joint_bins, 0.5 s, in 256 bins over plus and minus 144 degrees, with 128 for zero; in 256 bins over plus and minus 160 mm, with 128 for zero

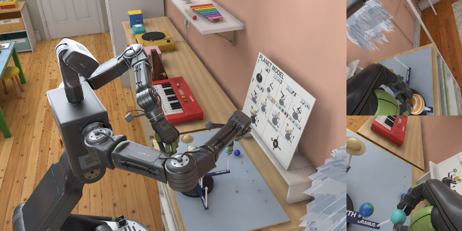R joints 98 63 -94 87 117 -65 -42, 515 -295 949, 0 1 -100, 48 88 1, 20, tips 15 28 124, 23 64 125, 6 62 125, -10 43 56, -22 42 51. L joints 112 -7 -93 104 83 -50 46, 270 -229 973, 0 0 -100, -27 96 0, 4, tips 15 -38 124, 24 -56 125, 6 -56 125, -10 -40 66, -22 -39 60. Torso joints 344. Base. Camera -126 -1162 1802, 36 76 -54, 89 -45 -5

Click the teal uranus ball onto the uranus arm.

127 128 128 128 128 129 128 14 128 128 128 128 128 128 128 128 128 128 128 128 128 128 128 125 128 129 128 126 126 128 10 128 128 128 128 128 128 128 128 128 128 128 128 128 128 128 128 128 128 128
